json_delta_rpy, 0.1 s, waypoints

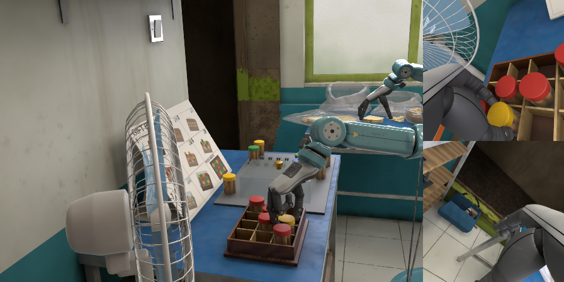R 316 -332 869, -6 0 -100, 100 0 -6, 96, tips 15 -12 123, 21 106 124, 4 106 125. L 449 668 854, 1 0 -100, -65 -76 -1, 24, tips 15 -19 124, 15 -71 126, 6 -45 62. Base. Camera 222 1514 1300, 41 -87 -28, -91 -41 -6

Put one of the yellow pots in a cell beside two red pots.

{"right": {"position": {"x": 0.0, "y": 0.0, "z": 0.1}, "rotation": {"roll": 0.0, "pitch": -0.3, "yaw": 0.0}}, "left": {"position": {"x": 0.3, "y": -0.3, "z": 2.4}, "grip": 0.30, "thumb": {"thumb_x": 0.0, "thumb_y": 4.3, "thumb_z": 0.0}, "index": {"index_x": 0.0, "index_y": -4.7, "index_z": 0.0}, "middle": {"middle_x": 0.0, "middle_y": 0.0, "middle_z": -0.1}}, "base": {"forward": -0.1, "left": 0.7, "turn_left": 0.0}}
